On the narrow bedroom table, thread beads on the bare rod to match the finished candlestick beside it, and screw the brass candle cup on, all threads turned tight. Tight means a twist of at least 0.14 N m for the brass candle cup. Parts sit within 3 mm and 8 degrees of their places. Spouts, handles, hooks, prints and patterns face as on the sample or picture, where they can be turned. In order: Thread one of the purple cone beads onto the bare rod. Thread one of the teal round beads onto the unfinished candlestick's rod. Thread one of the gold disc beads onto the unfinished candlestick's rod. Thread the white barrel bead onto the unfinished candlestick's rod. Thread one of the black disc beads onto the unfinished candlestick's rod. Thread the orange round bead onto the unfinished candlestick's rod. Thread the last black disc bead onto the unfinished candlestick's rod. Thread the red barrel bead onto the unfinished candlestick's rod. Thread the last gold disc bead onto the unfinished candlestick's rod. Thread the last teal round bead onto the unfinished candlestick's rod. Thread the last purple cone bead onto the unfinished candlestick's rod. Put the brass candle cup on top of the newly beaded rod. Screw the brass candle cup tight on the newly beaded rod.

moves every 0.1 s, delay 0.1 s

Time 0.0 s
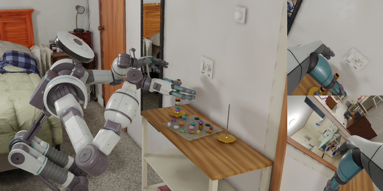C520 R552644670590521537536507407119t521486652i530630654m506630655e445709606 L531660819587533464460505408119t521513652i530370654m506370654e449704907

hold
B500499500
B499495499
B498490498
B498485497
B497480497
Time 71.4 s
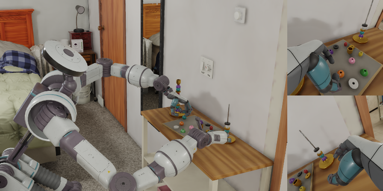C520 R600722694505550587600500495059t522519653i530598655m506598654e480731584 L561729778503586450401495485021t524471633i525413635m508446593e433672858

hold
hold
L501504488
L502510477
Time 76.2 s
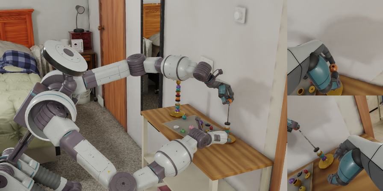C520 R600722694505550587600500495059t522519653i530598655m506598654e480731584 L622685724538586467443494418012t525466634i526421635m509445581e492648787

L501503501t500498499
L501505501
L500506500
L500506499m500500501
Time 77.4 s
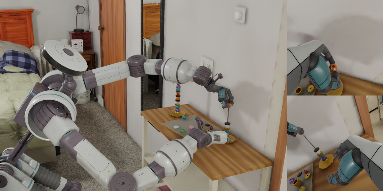C520 R600722694505550587600500495059t522519653i530598655m506598654e480730584 L623694724538586467443494418012t525466633i526421635m509445584e493651788

L500535500
L500534500e503514501
L500531500e501512502
L499527500e501511502
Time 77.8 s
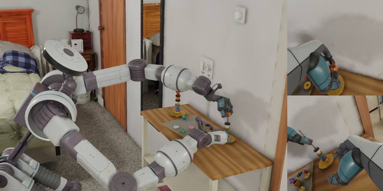C520 R600722694505550587600500495059t522519653i530598655m506598654e480731584 L623708724538586467443494418012t525466633i526421635m509445584e494658789

L499521500
L500514500t500499499i501502499
L500508500t500499500i500501500
L500504500t500501500i499500500
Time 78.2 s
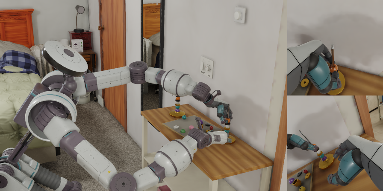C520 R600722694505550587600500495059t522519653i530598655m506598654e480731584 L623714724538586467443494418012t525466633i526421636m509445584e494661789

Li500499500
Lt500501500
Lt500501500i500499500
Lt500504500i499497499
Lt500506500i499493499m500500503
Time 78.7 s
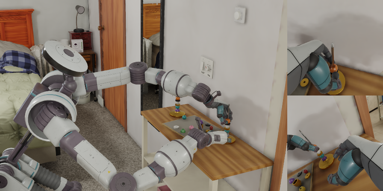C520 R600722694505550587600500495059t522519653i530598655m506598654e480731584 L623715724538586467443494418015t525467634i526419636m509445584e494661789

Lt500504500i499494500m500501505
Lt500501499m500500506
L498500501m500500505
L488498508t500499500
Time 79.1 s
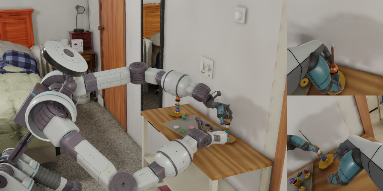C520 R600722694505550587600500495059t522519653i530598655m506598654e480731584 L623715724538586467443494418023t524472633i525413635m509446590e494661789

L478496518m500500502
L472499533500501501500e483492540
L471505543500501503500e478494545
L475511550500501505500e477501545
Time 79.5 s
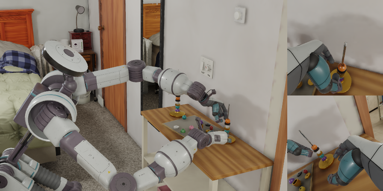C520 R600722694505550587600500495059t522519653i530598655m506598654e480731584 L614714733538587467443494418022t524471633i525413635m508446592e487659804

L479516552500502505500e477505542
L482519553500502506500e477508539
L483515553500502505500e476504536
L481519553501502506500e476508534
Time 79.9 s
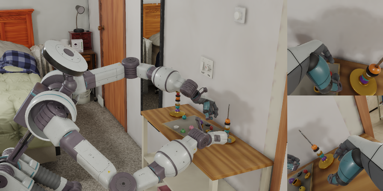C520 R600722694505550587600500495059t522519653i530598655m506598654e480731584 L605721754531589467442491419022t524471633i525413635m508446593e478662821

L483516551501501505500e476505531
L485516541500501504500e480506525
L490509530500501503500
L494505515
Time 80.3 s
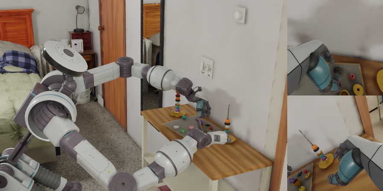C520 R600722694505550587600500495059t522519653i530598655m506598654e480731584 L598727773526591467441488421022t524471633i525413635m508446593e469664831

L498502505
hold
hold
L510504491
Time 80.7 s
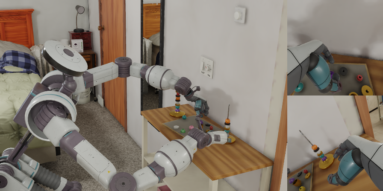C520 R600722694505550587600500495059t522519653i530598655m506598654e480731584 L597728775524591467440487421022t524471633i525413635m508446593e469664832

L519509484
L519521484
L512528490e512511487
L504526497e506510494
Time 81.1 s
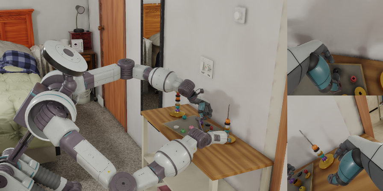C520 R600722693505550587600500495059t522519653i530598655m506598654e480731584 L603734770524591467440487421022t524471633i525413635m508446593e475668825

L500516500t499498500i500502500e502505498
L499508500t500495500i501505500
L500505499i501505500
Li500505500
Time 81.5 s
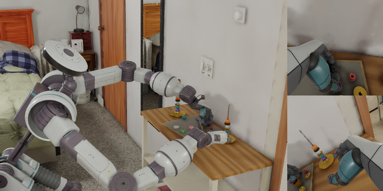C520 R599722694505550587600500495059t522519653i530598655m506598654e480731584 L603740770525591467440487421016t524468633i526417635m508446593e475669825

Lt500498500i500505500
Lt500498500i501505501
Lt500502499i500501500
Lt500500499i500501499m500500497
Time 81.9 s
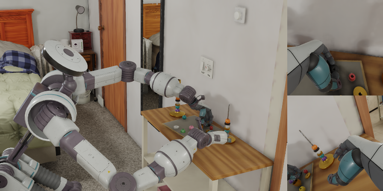C520 R600722694505550587600500495059t522519653i530598655m506598654e480731584 L604740770525591467440487421014t524467634i526420636m509446593e475669825

L500502500t500499499m500501496
L500501500t500496499i500502499m500500496
L499500500i500502500m500500496
Lm500500496
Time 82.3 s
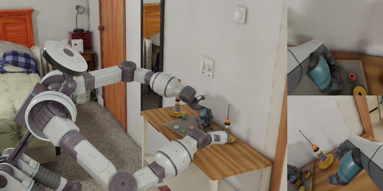C520 R600722694505550587600500495059t522519653i530598655m506598654e480731584 L604740770524591467440487421014t524467633i526420635m509446588e475669825

Lt500498499
Lt500499499m500500498
hold
L500499500
L501488500
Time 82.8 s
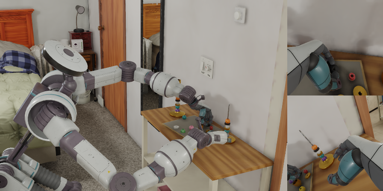C520 R600722694505550587600500495059t522519653i530598655m506598654e480731584 L603740770524591467440487421014t524466633i526420635m509446584e475669825

L501474498
L503458491e501480496
L504451484e505475490
L507451475500499500500
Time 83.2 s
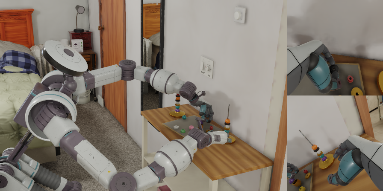C520 R600722694505550587600500495059t522519653i530598655m506598654e480731584 L604728768525591467441487421014t524466633i526419635m509446584e476663823

L508455468
Re501500500 L510458465e515480474
L510457465e515478472
L509457465500499500500e514478470
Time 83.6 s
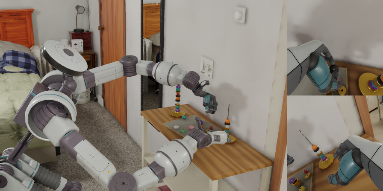C520 R600722694505550587600500495059t522519653i530598655m506598654e480731584 L608709755525591467441487420014t524466633i526419635m509446584e481654813

L509457466e514478468
L509457466501499500500
L510458465501499500500
L511459465
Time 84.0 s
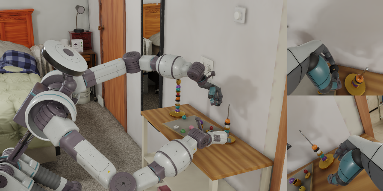C520 R600722694505550587600500495059t522519653i530598655m506598654e480731584 L611691741525591468442487419014t524466633i526419635m509446584e487646800

L514464465500499500500
L519479469e512491458
L523497474e514499458
L520511484
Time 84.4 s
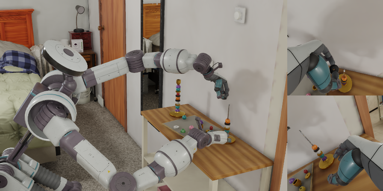C520 R599722694505550587600500495059t522519653i530598655m506598654e480731584 L618679728525591468443487419014t524466633i526419635m509446584e492642782

L512515492
L504510499
hold
hold
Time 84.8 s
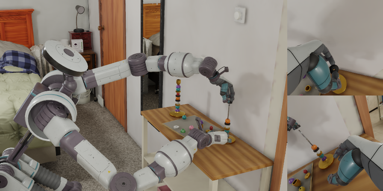C520 R600722694505550587600500495059t522519653i530598655m506598654e480731584 L622684724525591468443487419014t524466633i526419635m509446584e494645779

hold
hold
hold
L500501501
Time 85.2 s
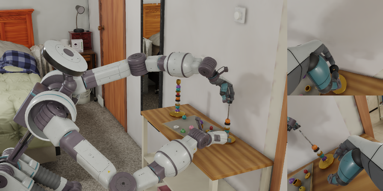C520 R600722694505550587600500495059t522519653i530598655m506598654e480731584 L622684724525591468443487419014t524466633i526419635m509446584e494645779

L500501501
hold
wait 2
L500502499
L500504499
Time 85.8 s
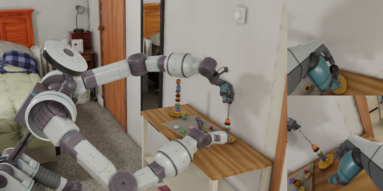C520 R600722694505550587600500495059t522519653i530598655m506598654e480731584 L622684725525591468443487419014t524466633i526419635m509446584e494645779

L500505499
L500505499
L500505500
L500505500
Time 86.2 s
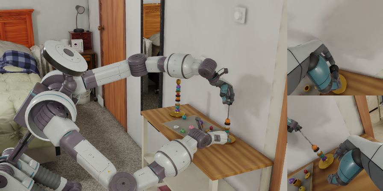C520 R600722694505550587600500495059t522519653i530598655m506598654e480731584 L622686724525591468443487419013t524466633i526419635m509446584e494646779

hold
hold
hold
hold
L500500500
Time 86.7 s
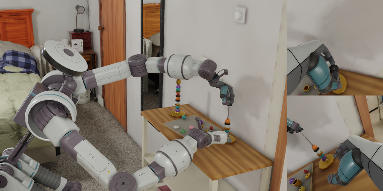C520 R600722694505550587600500495059t522519653i530598655m506598654e480731584 L622687724525591468443487419013t524466633i526419635m509446584e494647779

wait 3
L499508500
L499518499
L500529500e502511504
L500534499e501513505
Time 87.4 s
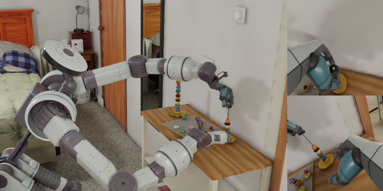C520 R600722694505550587600500495059t522519653i530598655m506598654e480730584 L622693724525591468443487419013t524466633i526420635m509446584e495650781

L500533499e502514504
L500530500e502513503
L500522500
L499515500t500499500m500500501
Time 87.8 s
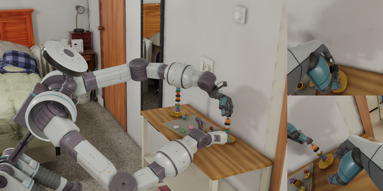C520 R600722694505550587600500495059t522519653i530598655m506598654e480731584 L622706724525591468443487419013t524466633i526420635m509446584e495655782

L500508500t500499500i500501500
L500504500t500501500i500499500m500500499
Lm500500499
L500500500t500502500i500499500
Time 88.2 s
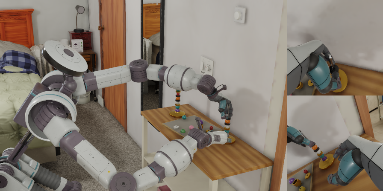C520 R600722694505550587600500495059t522519653i530598655m506598654e480731584 L622708724525591468443487419014t524467633i526419636m509446584e496656782

Li500498500
Lt500503500i499497500
Lt500504500i499494500m500500503
Lt500502500m500500506
L498500501t500501500m500500507
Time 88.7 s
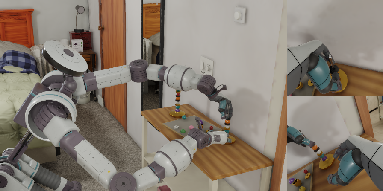C520 R600722694505550587600500495059t522519653i530598655m506598654e480731584 L622708724525591468443487419021t524471633i525414636m509446586e496656782

L490498507
L480496515500499500500t500498500i500502500m500500503
L474499522500494499500t500497500
L473504524500489498500i500503499m500500499e489492528
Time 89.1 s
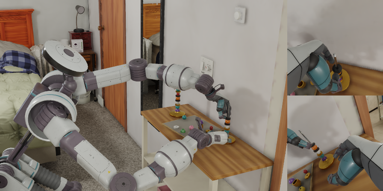C520 R600722693505550587600500495059t522519653i530598655m506598654e480731584 L617707728526591469444488418020t524470633i525413636m509446592e492654791

L479511520501485498500t499500500m500500501
L486514516501483499500t500497500i501503500
L489517513501482499500t500500499i500502500m500499500
L490517514501482498500t501500500i500501500m500499500
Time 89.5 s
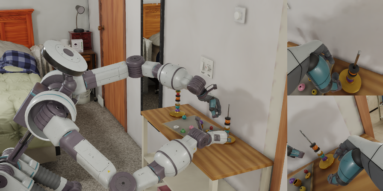C520 R600722694505550587600500495059t522519653i530598655m506598654e480731584 L609711736535590476463490408016t524468633i526416635m509446593e490654796

L489517515502482498500t500501500
L489516515502482498500t500499500i500502500m500500499e504503493
L490515513502482498500i500501500m500501500
L490515513502481498500
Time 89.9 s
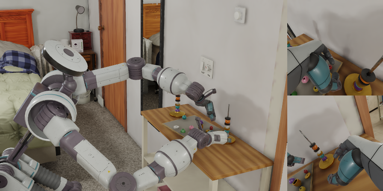C520 R600722694505550587600500495059t522519653i530598655m506598654e480731584 L605719744544589489490492401015t524467633i526418635m509446592e491656795

L490515513501481498500t500499500m500500501
L491515514501482498500
L491516514501482498500e505509491
L491515513502483498500e505508490
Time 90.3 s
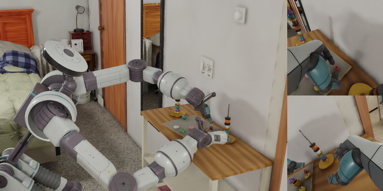C520 R600722694505550587600500495059t522519653i530598655m506598654e480731584 L601724749548588500513493401014t524466633i526418635m509446593e493660793

L493511510502486499500e503506492
L495509507501490499500
L497506503
L499502501500498500500
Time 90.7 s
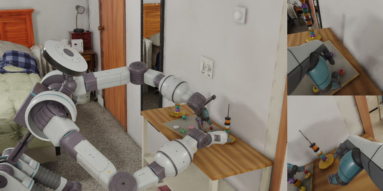C520 R600722694505550587600500495059t522519653i530598655m506598654e480731584 L598729753549586511531494405014t524466633i526418635m509446593e494663790

hold
hold
L512504504
L523510509
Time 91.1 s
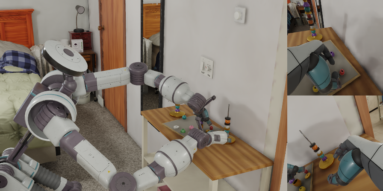C520 R600722694505550587600500495059t522519653i530598655m506598654e480731584 L599729753549586511531494405014t524466633i526418635m509446593e494663789

L522521508
L514529505e505515489
L506526502
L502517501t500499500i500501500
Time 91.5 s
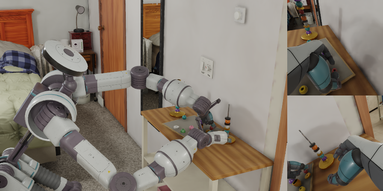C520 R600722694505550587600500495059t522519653i530598655m506598654e480731584 L606738756549587511531494405014t524466633i526418635m509446593e496669785

L499509499t500495500i501505500
L500505500
Li500504500
Li500504501
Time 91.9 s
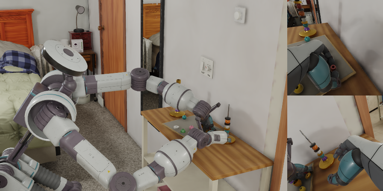C520 R599722694505550587600500495059t522519653i530598655m506598654e480731584 L606740757549586511531494405008t525462633i527422634m509446593e496671785

Li500504501
Lt500503500i500499501
Lt500500499i500500499m500500499
L500502498t500497498i500502498m500501496
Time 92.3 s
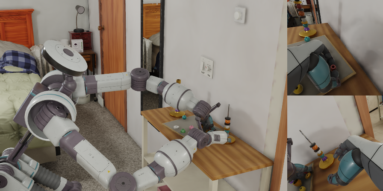C520 R600722694505550587600500495059t522519653i530598655m506598654e480731584 L606740757549586511531494405008t524463633i527424635m509446593e496671785

L500501499t500495499i500504499
Lm500500496
Lm500500496
Lt500496499i500504499m500500496
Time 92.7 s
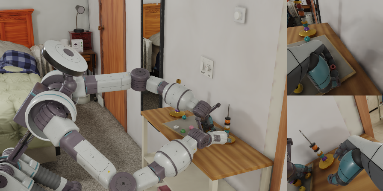C520 R600722694505550587600500495059t522519653i530598655m506598654e480731584 L606740756549586511531494405005t524461633i527425634m509446588e496671785

Li501504499m500500496
Lm500500496
L501499500m500500496
L501488499
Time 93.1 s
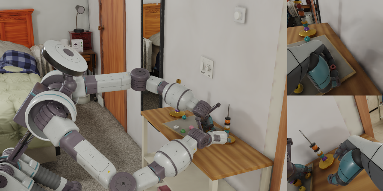C520 R600722694505550587600500495059t522519653i530598655m506598654e480731584 L606740756549586511531494405005t524461633i527425634m509446583e496671785

L501474498500502500500m500499497
L501458495500506500500t501498499i500502499e497474506
L502452491500510500500i500502500m500499501e495470508
L504453487500514500500m500500503e494471509
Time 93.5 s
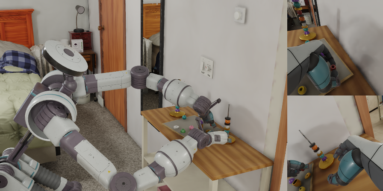C520 R600722694505550587600500495059t522519653i530598655m506598654e480731584 L607729755550586508526494404006t524461633i527425635m509445579e495662787

L505461483500517500500m500500504
L506465482500519500500t500498500
L507466482500519500500m500500502
L506465483500519500500e494481508
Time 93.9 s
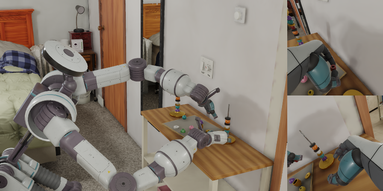C520 R600722694505550587600500495059t522519653i530598655m506598654e480731584 L609712747550587496502495400006t524462633i527425635m509445584e492654791

L505466481499519500500e493480508
L506464482499519499500
L506465483499519499500t500497498i500503498m500500499
L507466483500519500500m500500498
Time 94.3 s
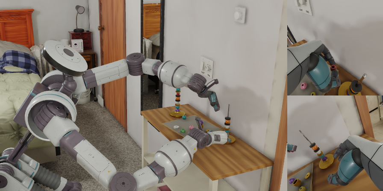C520 R600722694505550587600500495059t522519653i530598655m506598654e480731584 L612698739547587483475495403006t524462633i527425635m509445584e489647794

L507466482500518500500t501496498i501504498m500500497e495487503
L508466480499518500500m500500497e496489501
L510468479499518499500t501495499i501504498m500499497e499491497
L518484479499513499500i501505498e505498486
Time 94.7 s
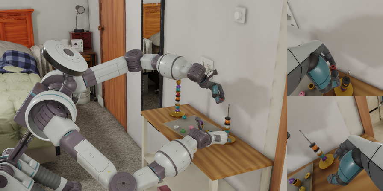C520 R600722694505550587600500495059t522519653i530598655m506598654e480731584 L614683731541587471451494413006t524461633i527426635m509445581e488642794

L524498479500507499500e511505475
L520511484e511510478
L512516491e507510488
L504511498
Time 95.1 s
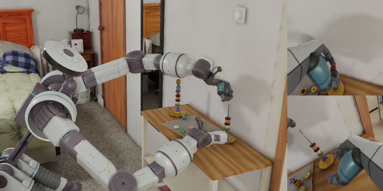C520 R600722693505550587600500495059t522519653i530598655m506598654e480731584 L623684723538587468443495418006t525461633i527426635m509444579e492645786

Lt500497499i500503499
Lt500498499i500502499m500501501
Lm500501503
Lm500501504
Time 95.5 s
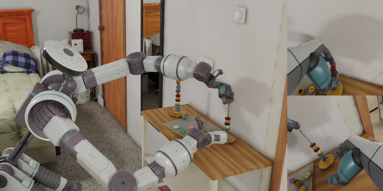C520 R600722694505550587600500495059t522519653i530598655m506598654e480730584 L622685723539586468443495418006t524461633i527425635m509445580e492645786

hold
L500501500
L500504500
L500506500
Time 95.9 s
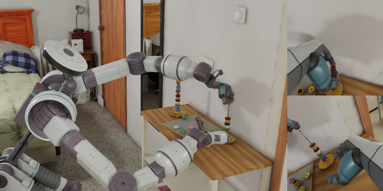C520 R600722694505550587600500495059t522519653i530598655m506598654e480730584 L623685723539586468443495418006t524462633i527425635m509445584e492646786

L500507500
L500505500
L500504500m500500501
Li500503499
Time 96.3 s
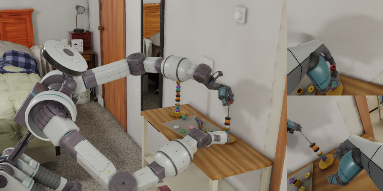C520 R600722694505550587600500495059t522519653i530598655m506598654e480730584 L623687723539586468443495418006t524462633i527425635m509445584e492647786

Lt501498500i500502500
hold
hold
hold
